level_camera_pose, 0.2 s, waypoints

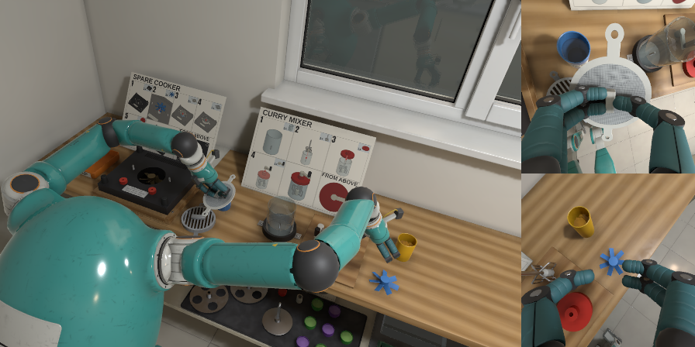R 398 894 803, 49 86 15, 28 0 -96, 35, tips 0 -26 129, 12 26 131, -12 26 131. L -81 907 1009, 38 91 16, 77 -22 -60, 6, tips 0 14 129, 12 -9 130, -12 -9 130. Base. Camera 1043, 4 63 78, 100 -6 0
R600723451549586515528500404035t500500500i500500500m500500500 L480727502538591516577478440006t500500500i500500500m500500500 B500500500

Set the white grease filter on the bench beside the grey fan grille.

R600724451549586515528500404035 L488739496522597508591482463000t500486492i500513493m500512494
